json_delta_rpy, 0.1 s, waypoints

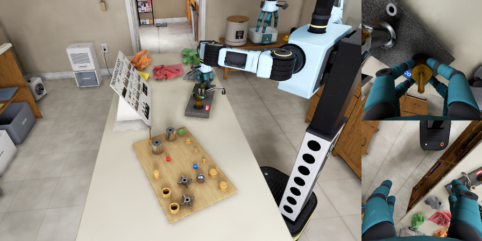R 363 -194 368, 0 0 -100, 0 100 0, 112, tips 19 -66 131, 19 66 131, -19 66 131, -19 -66 131. L 562 81 72, 0 0 -100, 95 -31 0, 21, tips 21 17 129, 19 -21 131, -19 -18 130, -19 19 130. Base. Camera -259 1073 767, 58 -55 -61, -71 -70 -4

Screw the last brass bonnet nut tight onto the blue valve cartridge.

{"right": {"position": {"x": 0.1, "y": -0.5, "z": -0.1}, "rotation": {"roll": 0.0, "pitch": -0.1, "yaw": 0.0}}, "left": {"position": {"x": 0.2, "y": 0.5, "z": -0.7}, "rotation": {"roll": 0.1, "pitch": 0.3, "yaw": 0.1}, "grip": 0.21, "thumb": {"thumb_x": -0.1, "thumb_y": 1.4, "thumb_z": 0.0}, "index": {"index_x": 0.0, "index_y": -1.2, "index_z": 0.0}, "middle": {"middle_x": 0.0, "middle_y": -1.3, "middle_z": 0.0}, "ring": {"ring_x": 0.0, "ring_y": 0.9, "ring_z": -0.1}}, "base": {"forward": 0.0, "left": -0.1, "turn_left": 0.0}}
